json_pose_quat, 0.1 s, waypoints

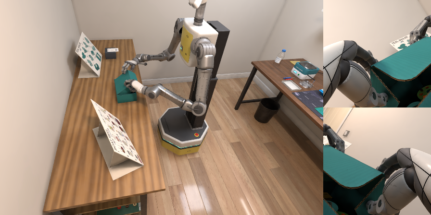R 581 -95 136, 52 58 -63, 52 37 77, 45, tips 14 20 134, 26 82 136, 7 81 135, -11 43 71. L 575 94 136, 54 -54 -65, -55 35 -75, 45, tips 14 -21 134, 25 -82 136, 7 -82 136, -11 -43 71. Base. Camera 654 1252 1022, -21 -69 -69, -97 24 6
{"right": {"position": [0.581, -0.095, 0.136], "rotation": [0.126, 0.379, 0.819, 0.411], "gripper": 0.045, "thumb": [0.014, 0.020, 0.134], "index": [0.026, 0.082, 0.136], "middle": [0.007, 0.081, 0.135], "ring": [-0.011, 0.043, 0.071]}, "left": {"position": [0.575, 0.094, 0.136], "rotation": [0.132, -0.407, 0.812, -0.398], "gripper": 0.045, "thumb": [0.014, -0.021, 0.134], "index": [0.025, -0.082, 0.136], "middle": [0.007, -0.082, 0.136], "ring": [-0.011, -0.043, 0.071]}, "base": [0.000, 0.000, 0.000]}

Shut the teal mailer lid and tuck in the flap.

{"right": {"position": [0.580, -0.097, 0.132], "rotation": [0.130, 0.372, 0.818, 0.420], "thumb": [0.013, 0.021, 0.134], "index": [0.026, 0.081, 0.136], "middle": [0.007, 0.082, 0.135], "ring": [-0.010, 0.043, 0.071]}, "left": {"position": [0.574, 0.094, 0.133], "rotation": [0.135, -0.396, 0.811, -0.408], "gripper": 0.044}, "base": [0.000, 0.000, -0.001]}
